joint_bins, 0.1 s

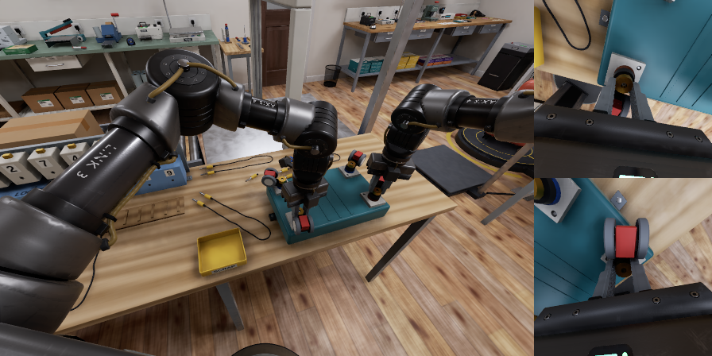R joints 106 20 -127 71 -64 24 -33, 633 -262 109, 0 0 -100, -8 -100 0, 24. L joints 103 -5 -110 86 -70 14 33, 501 -24 109, 0 0 -100, 52 -86 0, 24. Torso joints 703. Base. Camera 131 14 602, 70 11 -70, 16 -99 0

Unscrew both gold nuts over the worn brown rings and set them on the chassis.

131 125 122 129 131 132 88 0 129 129 128 128 128 129 170 0 127 128 128 128
